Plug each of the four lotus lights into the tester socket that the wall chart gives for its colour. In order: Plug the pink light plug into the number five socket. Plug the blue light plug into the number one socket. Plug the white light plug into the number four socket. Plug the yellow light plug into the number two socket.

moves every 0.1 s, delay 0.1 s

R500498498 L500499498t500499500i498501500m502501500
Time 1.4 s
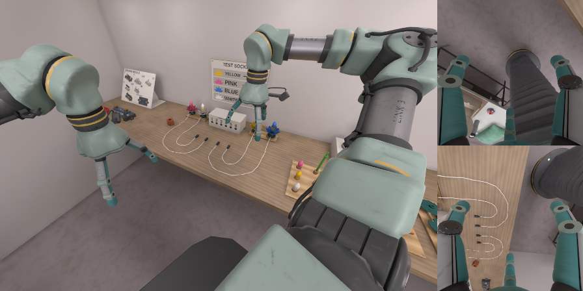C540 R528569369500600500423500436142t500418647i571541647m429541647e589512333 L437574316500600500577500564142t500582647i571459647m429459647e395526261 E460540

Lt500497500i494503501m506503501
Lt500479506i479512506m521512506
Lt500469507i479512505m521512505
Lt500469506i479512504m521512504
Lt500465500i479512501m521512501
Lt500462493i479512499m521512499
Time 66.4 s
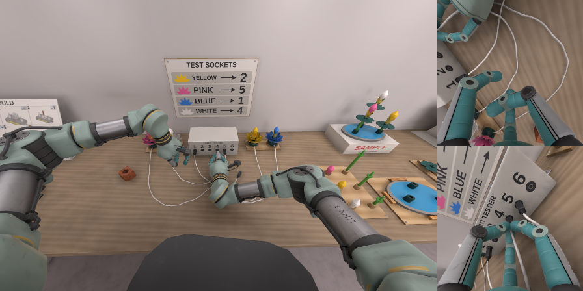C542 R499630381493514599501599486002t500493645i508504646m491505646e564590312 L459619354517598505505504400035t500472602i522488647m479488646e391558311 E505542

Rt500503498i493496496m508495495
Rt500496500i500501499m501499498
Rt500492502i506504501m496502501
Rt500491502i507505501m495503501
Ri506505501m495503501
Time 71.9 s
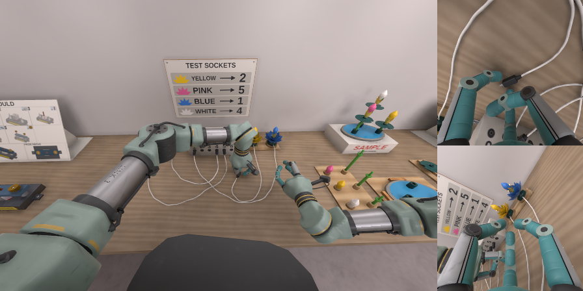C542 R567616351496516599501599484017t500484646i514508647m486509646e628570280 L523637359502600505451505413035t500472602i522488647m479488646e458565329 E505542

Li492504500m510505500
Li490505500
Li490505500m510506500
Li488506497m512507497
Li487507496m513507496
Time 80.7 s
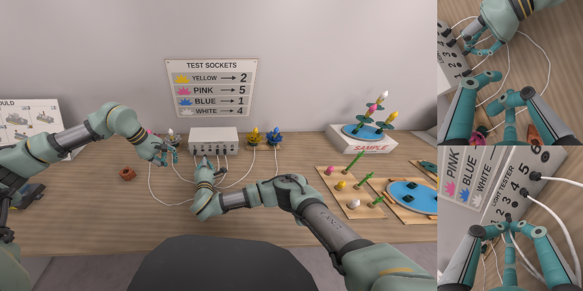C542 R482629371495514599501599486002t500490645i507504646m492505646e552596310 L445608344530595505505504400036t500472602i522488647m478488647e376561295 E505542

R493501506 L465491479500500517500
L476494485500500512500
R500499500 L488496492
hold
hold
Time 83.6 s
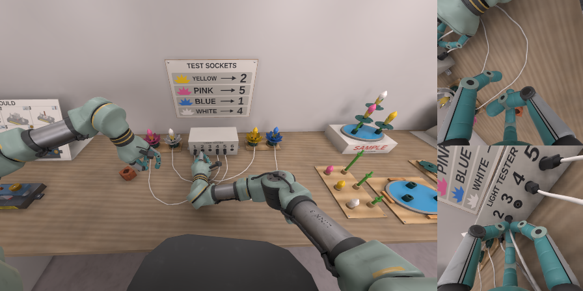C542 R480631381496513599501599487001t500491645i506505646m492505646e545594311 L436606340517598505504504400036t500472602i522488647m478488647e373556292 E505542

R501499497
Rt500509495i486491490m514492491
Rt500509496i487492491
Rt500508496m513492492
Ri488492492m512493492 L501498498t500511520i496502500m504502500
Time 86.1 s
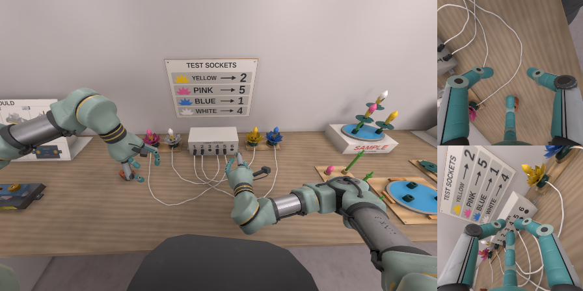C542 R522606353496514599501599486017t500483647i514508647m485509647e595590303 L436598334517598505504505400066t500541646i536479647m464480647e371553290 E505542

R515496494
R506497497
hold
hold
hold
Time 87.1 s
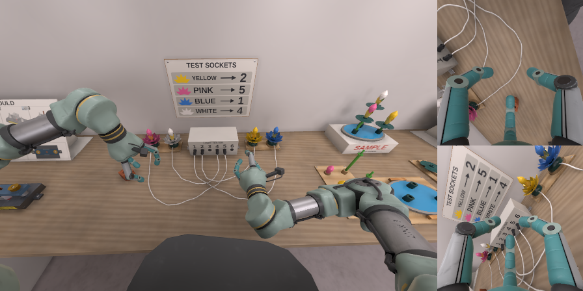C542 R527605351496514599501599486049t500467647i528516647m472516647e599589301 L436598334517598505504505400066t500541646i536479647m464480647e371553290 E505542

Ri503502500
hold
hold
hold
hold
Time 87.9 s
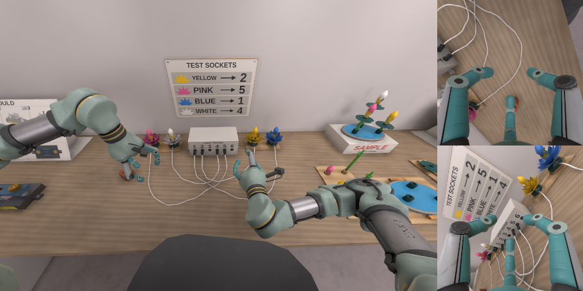C542 R527605351496514599501599486052t500466647i530517647m470517647e599589301 L436598334517598505504505400066t500541646i536479647m464480647e371553290 E505542

done
